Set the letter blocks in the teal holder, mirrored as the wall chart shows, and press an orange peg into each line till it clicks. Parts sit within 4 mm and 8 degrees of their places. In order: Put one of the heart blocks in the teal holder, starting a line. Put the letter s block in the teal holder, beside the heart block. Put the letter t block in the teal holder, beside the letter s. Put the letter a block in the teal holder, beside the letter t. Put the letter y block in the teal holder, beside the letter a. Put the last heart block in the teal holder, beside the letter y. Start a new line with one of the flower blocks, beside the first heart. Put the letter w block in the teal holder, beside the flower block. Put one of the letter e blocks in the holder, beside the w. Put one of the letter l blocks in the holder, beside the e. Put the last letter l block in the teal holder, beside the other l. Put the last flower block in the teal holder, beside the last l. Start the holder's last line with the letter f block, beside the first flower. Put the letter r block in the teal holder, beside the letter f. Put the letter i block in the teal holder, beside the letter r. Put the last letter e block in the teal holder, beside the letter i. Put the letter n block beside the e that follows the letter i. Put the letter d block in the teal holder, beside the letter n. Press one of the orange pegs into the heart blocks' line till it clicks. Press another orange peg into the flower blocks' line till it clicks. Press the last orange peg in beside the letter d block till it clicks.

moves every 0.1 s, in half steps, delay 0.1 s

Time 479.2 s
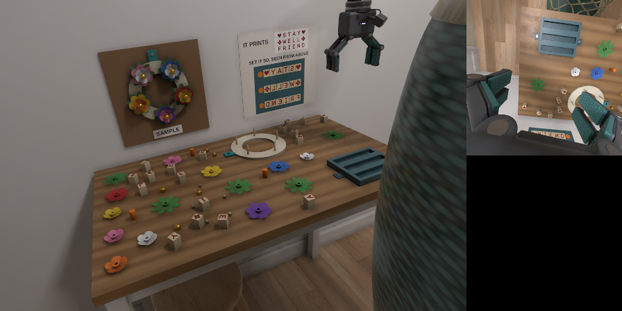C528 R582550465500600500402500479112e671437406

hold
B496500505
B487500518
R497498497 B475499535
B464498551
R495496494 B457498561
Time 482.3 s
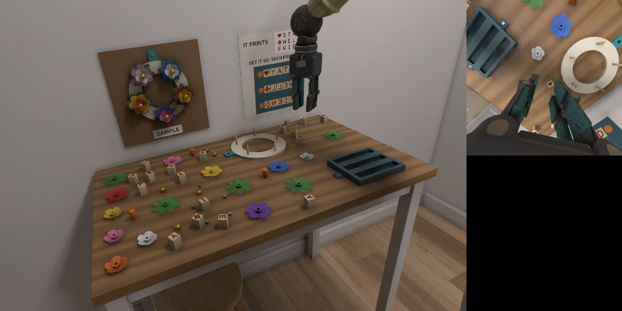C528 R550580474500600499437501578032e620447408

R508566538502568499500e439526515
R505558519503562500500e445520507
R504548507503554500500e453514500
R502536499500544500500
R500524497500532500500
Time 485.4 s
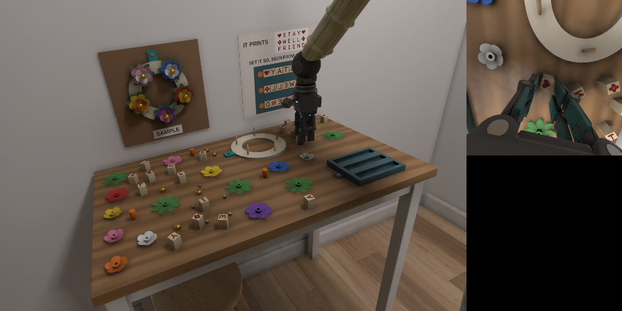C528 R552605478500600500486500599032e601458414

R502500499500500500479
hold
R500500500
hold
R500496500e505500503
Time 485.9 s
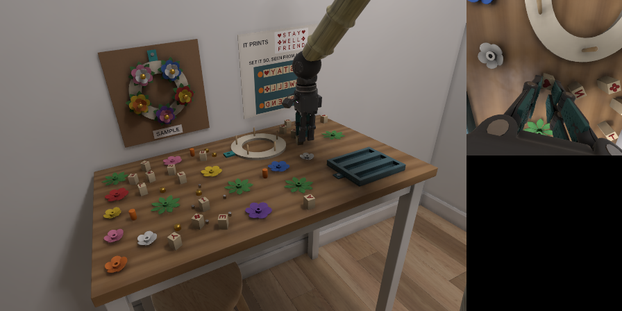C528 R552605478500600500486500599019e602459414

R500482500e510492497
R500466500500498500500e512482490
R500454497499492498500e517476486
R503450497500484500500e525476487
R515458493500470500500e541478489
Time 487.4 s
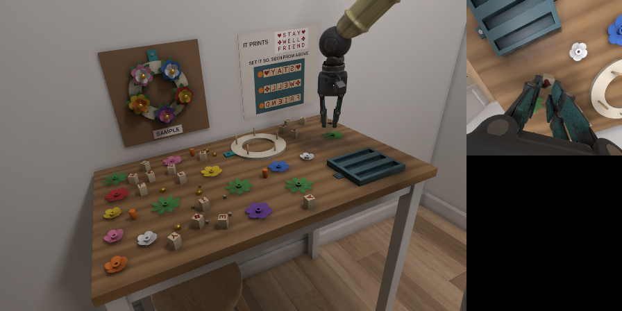C528 R572590465500600500400500505019e646453414

R533498465498404501500e589528509
R529498463499406498500e583530509
R529500463499406498500e576532507
R526502465500408500500e571532503
R524500464500410500500e567532502
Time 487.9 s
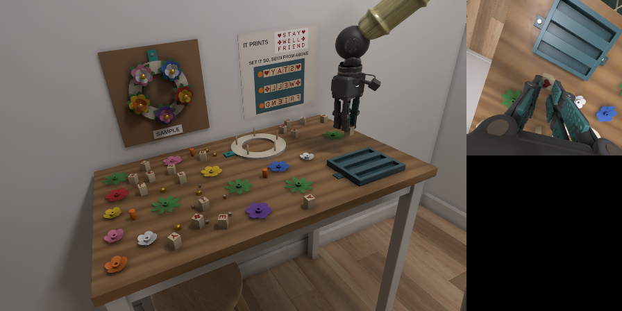C528 R579590457500600500427500432019e668461416

R523500465500414500500e561532501
R520500468500418500500e555532501
R521502472499424498500e548530501
R519502473499430498500e543528501
R516502479500438500500e537526500
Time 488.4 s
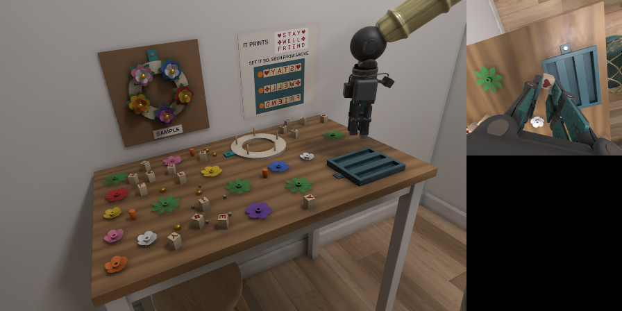C528 R586590448500600500495500400019e683469416

R513504481500446500500e531522500
R511504485500456500500e521518500
R507504489499466498500e514514501
R502506493500482500500
R500508497500494500500
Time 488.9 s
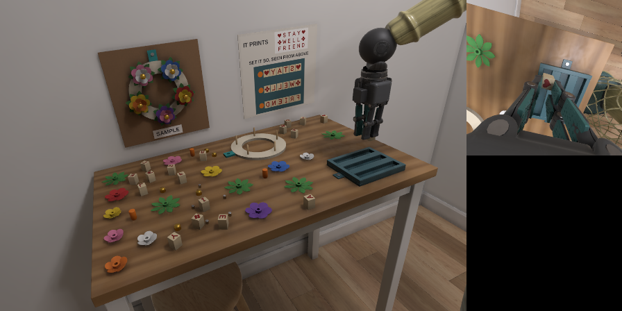C528 R589591444500600500537500407019e689473416

R500508500
hold
R497504500
hold
hold
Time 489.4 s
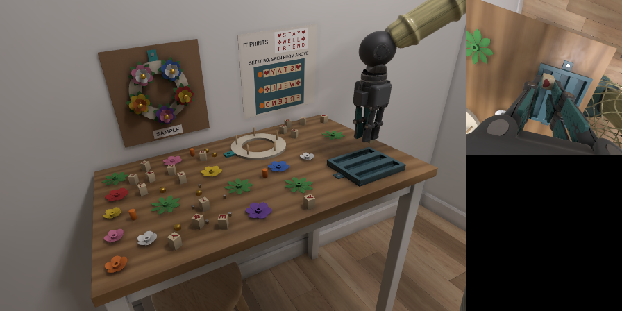C528 R589593444500600500538500407019e688474417

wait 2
R500500500
R500508500
R500524497
R500534497
R500534497
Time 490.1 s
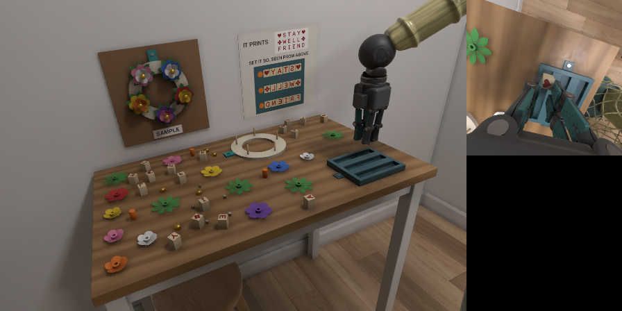C528 R589597444500600500538500407019e686475418

R502528499
R504520502e499512508
R504514502e502512506
R503510500e498506504
R500506500e497502503
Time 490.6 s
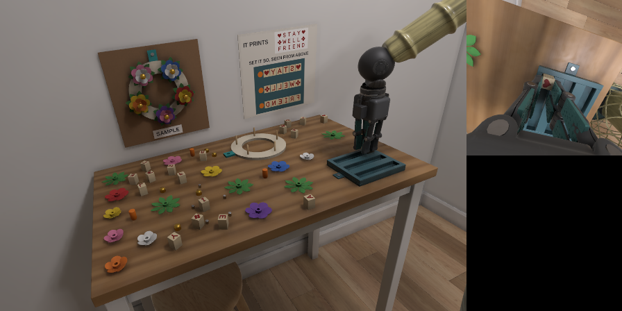C528 R589603444500600500538500407019e685477420

Re497502503
hold
hold
R500500500500500500510
R500500500500500500509
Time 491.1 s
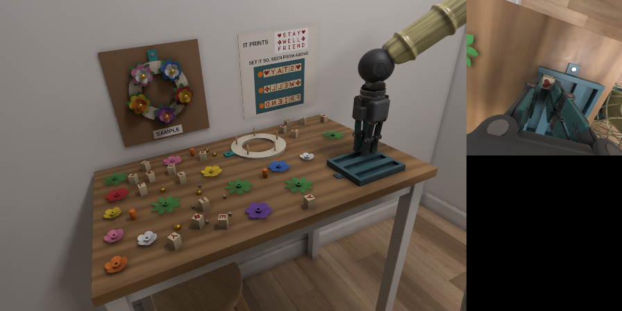C528 R589603444500600500538500407024e685477420

hold
hold
R499488498
R499468498
R480454498500496500500
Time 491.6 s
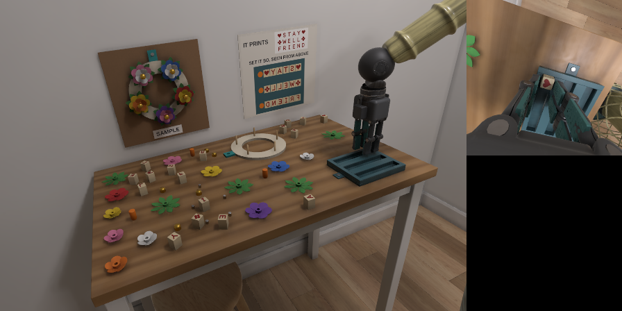C528 R589599444500600500538500407028e686476419

R449450496500492500500e467478501
R415462498500488500500e432478515
R391480498500484500500e398480528
R378494495500480500500e382488534
R373498494500478500500e379496533
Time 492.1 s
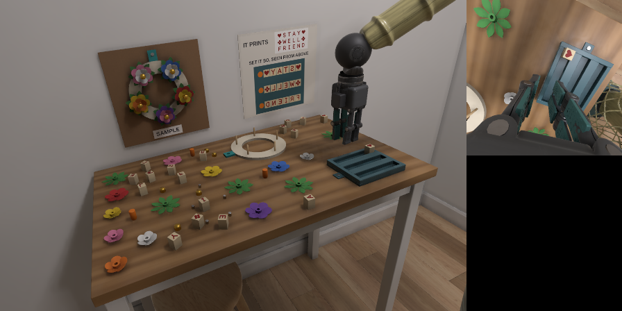C528 R566592444500600500549500413028e666470423

R376500495500476500500e385504528
R376500495500474503500e390510524
R373500494500472503500e390514522
R374500496501472502500e392518517
R376502495501470502500e394524513
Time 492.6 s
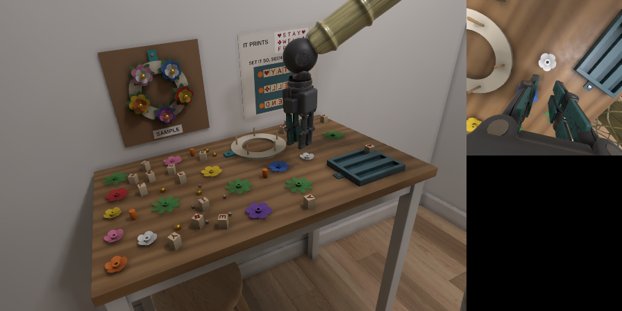C528 R533592442501600500568499427028e635473429

R376500495500470503500e397528511
R377500496500468503500e399530507
R377500496501468502500e399534504
R374500496501468502500
R377500499501470502500
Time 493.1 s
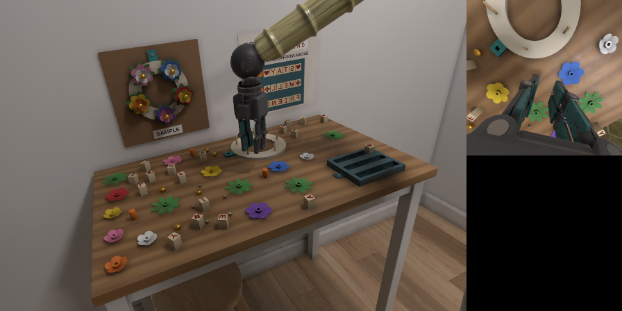C528 R496592441501600500588499452028e606481431

R378502498501470502500e399544491
R378502498501470502500e400548487
R377502499501470502500e398550481
R374500499501472502500e396554475
R382502500501474502500
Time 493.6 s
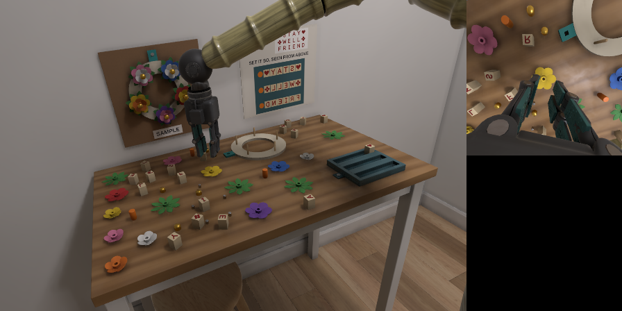C528 R466592440501600499597499475028e578494426

R395502499501476502500
R411504499501478502500
R428508501503482503500
R449512501503484503500
R470514502501488502500
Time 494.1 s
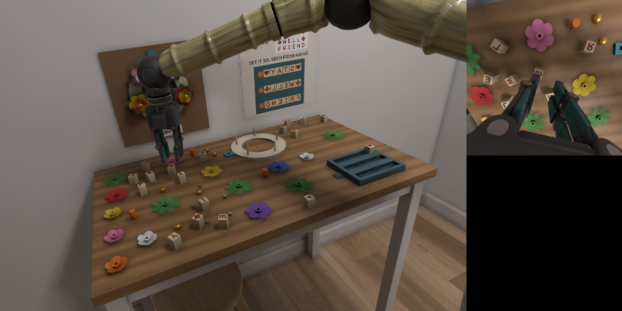C528 R444594439501600499600499494028e558506417

R486512502501492502500
R495510504501496502500
R498508501
R500508500
hold
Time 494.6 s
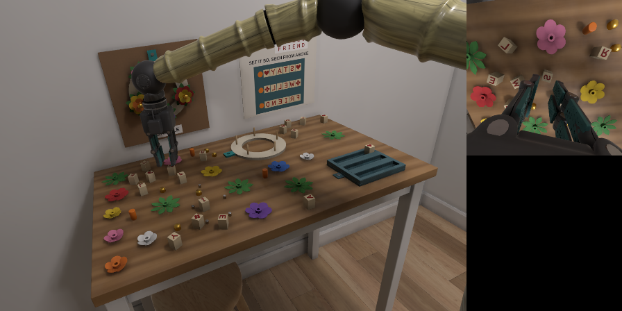C528 R442597440500600500600500498028e556508416

R500504500
hold
hold
hold
R501512502
R503526503500498500500e501520507
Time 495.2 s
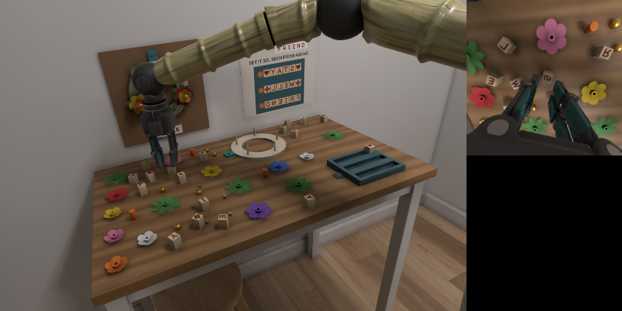C528 R442597440500600500600500498028e556509417

R501534502
R500530500
R499520498
R500512500
R501506502
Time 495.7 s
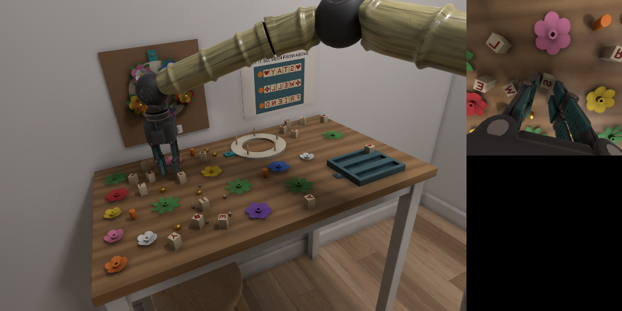C528 R442605440500600500600500499028e555513417

hold
hold
hold
R500500500500500500483
hold
hold
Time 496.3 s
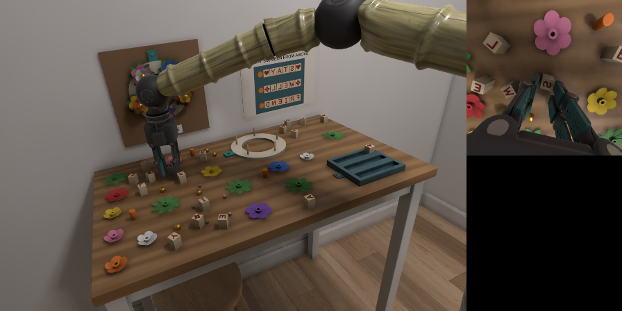C528 R442605440500600500600500499022e555514418

hold
R500488497
R502468499
R510446499500502500500
R528434500500506500500e536454512
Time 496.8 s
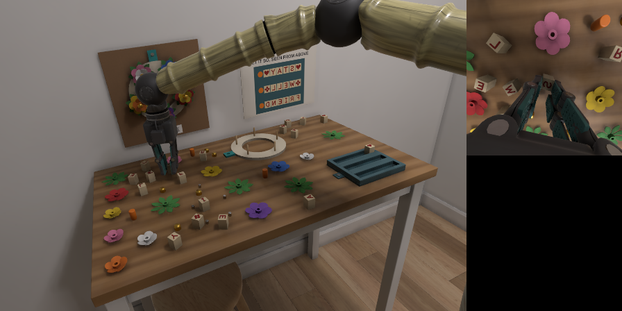C528 R443599440500600500600500498019e557509417

R560442500500510500500
R595462498499514498500
R617482499497516500500
R624494498497520500500e612448540
R624500498499524498500e609456534
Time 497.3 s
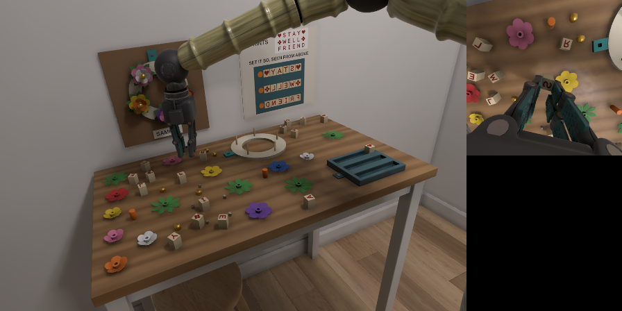C528 R464590440499600501599501487019e581493426

R623500501499526498500e606458526
R622500499499526498500e604456518
R624500498497528497500e601460512
R623500501497530497500e601464509
R622500502499532498500e603466505
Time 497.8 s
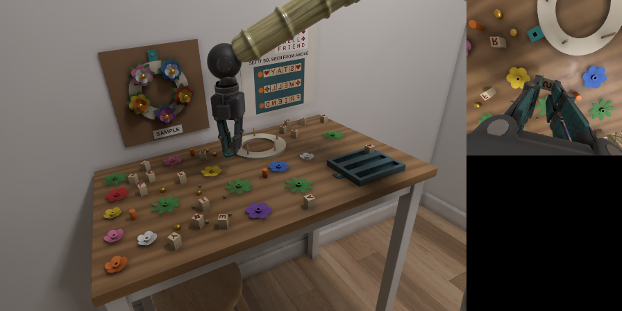C528 R500590440499600500592501460019e609481431

R623500501499532498500e602468500
R622500499499532498500e603470495
R622500502499534498500e602474490
R622502502500534497500e605478488
R623500501500532497500
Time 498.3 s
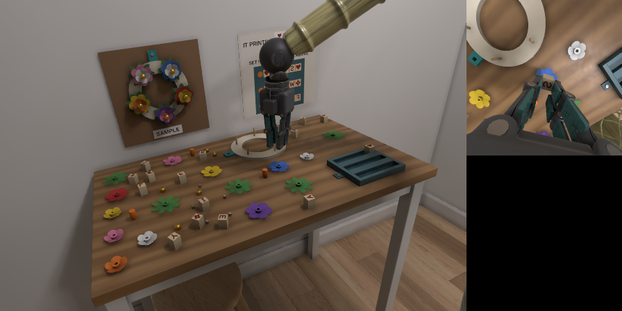C528 R530590441499600500577501436019e638473430

R625500502499530498500
R622500502499530498500e610492478
R622500502499530498500e613500476
R616502502500528497500e606502474
R606502502500524497500
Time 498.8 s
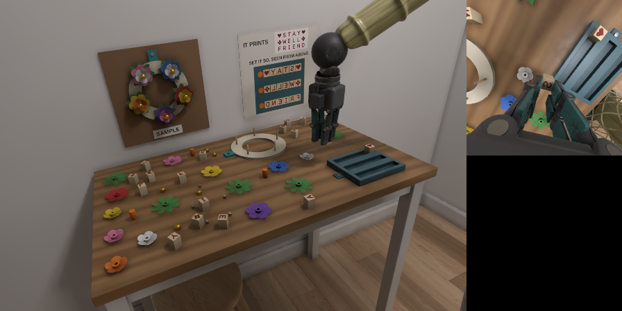C528 R563590441498600500557501418019e668471423

R591504502500522497500
R572506502497520497500
R552510503499518498500
R534512503500514497500e528510492
R518512500500510497500e512508498
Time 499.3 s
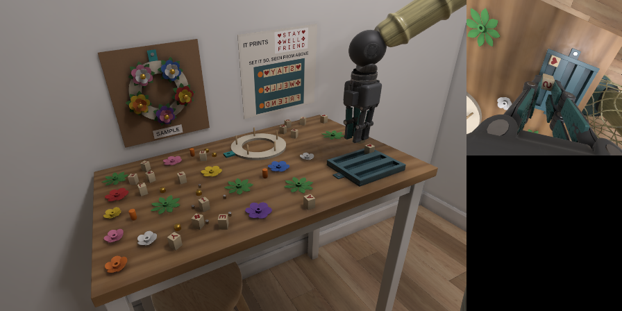C528 R583592442499600500540500409019e684474418

R506510500
hold
hold
R500500500
hold
hold
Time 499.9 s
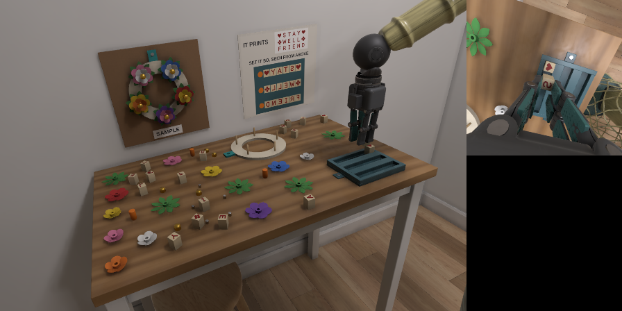C528 R584594442500600500538500407019e684474419

R500514500
R500528500
R500534500
R500530500
R502522499
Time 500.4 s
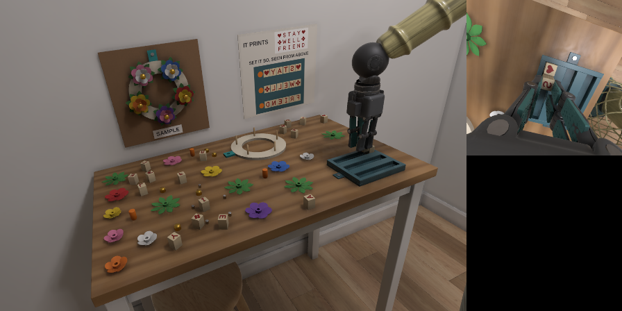C528 R584600442500600500538500407019e682476421

R503518500
R503512500
R500508500
R499504498
hold
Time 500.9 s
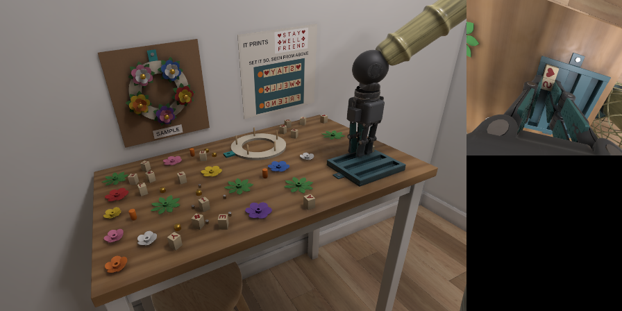C528 R585603442500600500538500407019e681476422

R500502500
hold
R500502500500500500512
hold
hold
hold
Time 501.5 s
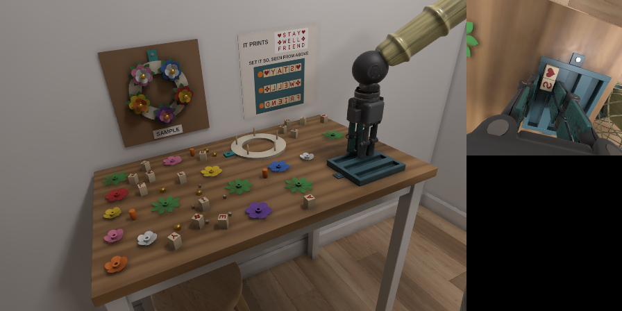C528 R585604443500600500538500407031e681477422

R500496500e506506500
R500482500e512500495
R498468501500504500500e515492490
R494460508500514500500
R490462519502526499500
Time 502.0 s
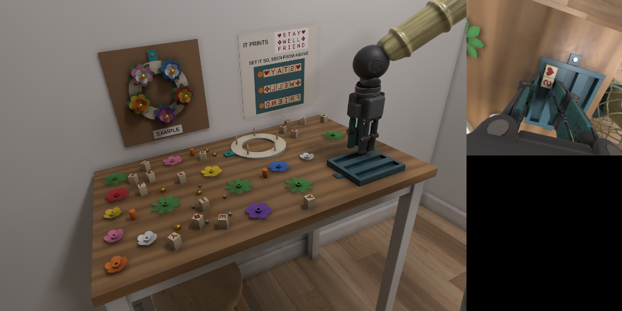C528 R585598443500600500533500406031e683475420

R486470536502538499500
R481478549500548497500
R479486562499556498500e455486509
R475490570500562497500e452492514
R477494572500568497500
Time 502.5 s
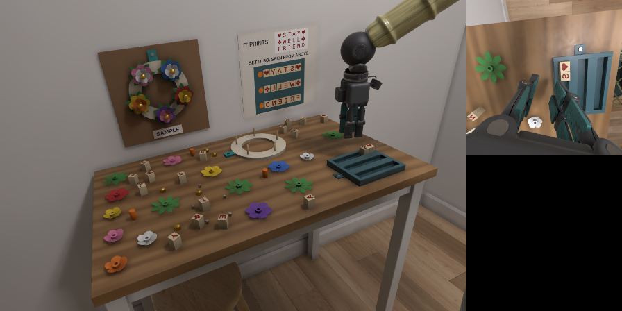C528 R580593457502600500488500401031e673471421

R478498573499574496500
R481500574499578496500e439494515
R482500575500582497500e442498515
R485500573499586498500e445498512
R487500571499588498500e444500511
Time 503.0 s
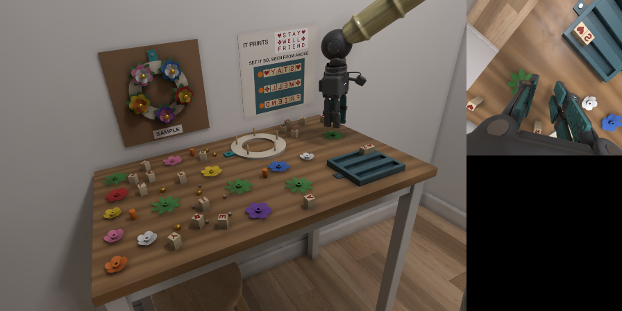C528 R574593480503600494418499443031e657469425

R488498570497590497500e447504511
R490500569497594497500e449506511
R490500566497596500500e454506510
R492500562497594500500e457506508
R490498560498594501500e458504506
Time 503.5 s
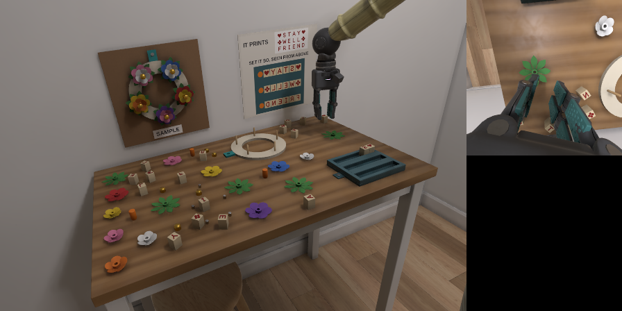C528 R572592496498599490402500519031e643471428

R491500557498594501500e461506507
R490500553497594503500e463504505
R489500549497590503500e463502502
R488500542500588503500e462498498
R487502534500584503500e462494495
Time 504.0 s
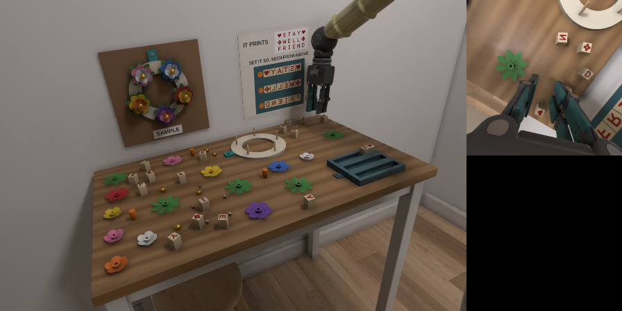C528 R568593511488599494457500591031e632472429

R488502529500578503500e462492492
R489504525500574503500e462490492
R490508519501570502500e461490491
R490506516501564502500
R491510511501558502500
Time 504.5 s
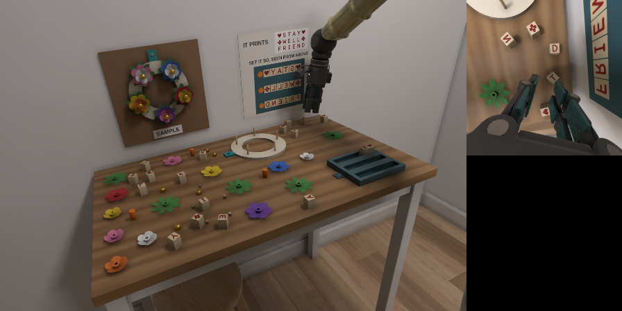C528 R566594517484599503522501598031e622470427

R490510506503550503500
R493510501501540502500
R497508497501530502500
R497506497503518500500
R499506498502506499500
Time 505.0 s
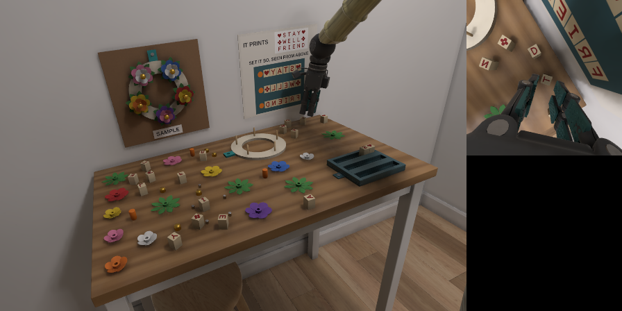C528 R564597517484598509548500587031e614468425

hold
hold
hold
hold
hold
R500510500
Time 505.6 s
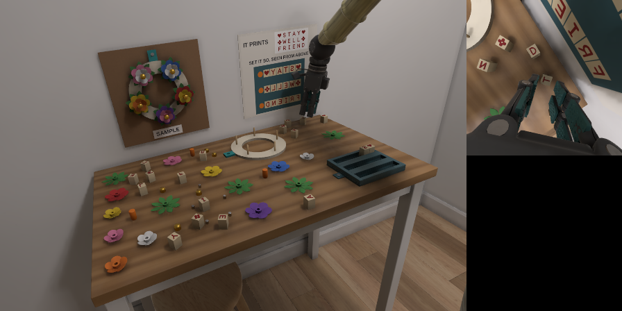C528 R564597517485598509549500587031e613469425

R501520502
R500528500
R500528500
R500522497
R500512500
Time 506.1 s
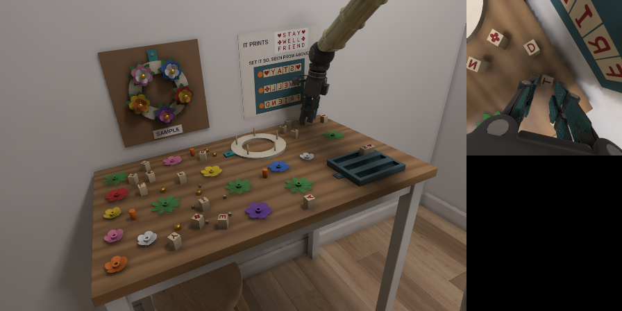C528 R564604518485599508549500587031e612472427

R500504500
hold
R499500498
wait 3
R502498499500500500480
Re510502502
